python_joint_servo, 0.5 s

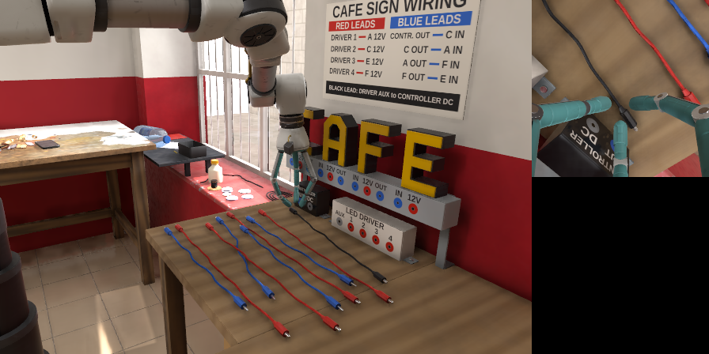R joints 96 9 -123 72 100 -59 -45, 692 -21 46, 8 -1 -100, -27 96 -3, 23, tips 0 -18 199, 15 9 200, -15 9 200. Torso joints 392. Base. Camera 54 -809 433, 54 78 -30, 82 -57 0
arm.servo_j([1.671, 0.159, -2.139, 1.259, 1.752, -1.036, -0.794])
arm.gripper.move(0.023)
arm.move_thumb(0.000, -0.018, 0.199)
arm.move_index(0.015, 0.009, 0.200)
arm.move_middle(-0.015, 0.009, 0.200)
torso.move(0.392)
base.move(0.000, 0.000, 0.000)

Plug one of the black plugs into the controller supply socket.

arm.servo_j([1.660, 0.155, -2.140, 1.253, 1.742, -1.032, -0.796])
torso.move(0.390)
